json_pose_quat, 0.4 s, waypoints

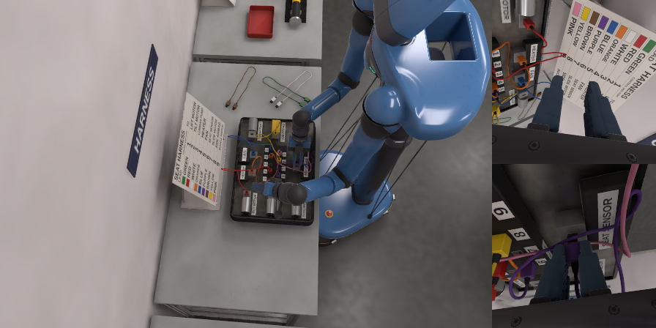R 315 133 147, 4 49 -87, -100 6 -1, 17. L 483 333 352, 62 -38 -68, 76 8 65, 28. Base. Camera 442 952 1986, 5 -40 -91, -100 -3 -4
{"right": {"position": [0.315, 0.133, 0.147], "rotation": [0.187, -0.665, 0.703, 0.170], "gripper": 0.017}, "left": {"position": [0.483, 0.333, 0.352], "rotation": [0.383, 0.671, 0.626, 0.108], "gripper": 0.028}, "base": [0.000, 0.000, 0.000]}

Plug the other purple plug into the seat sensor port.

{"right": {"position": [0.315, 0.133, 0.123], "gripper": 0.000}}
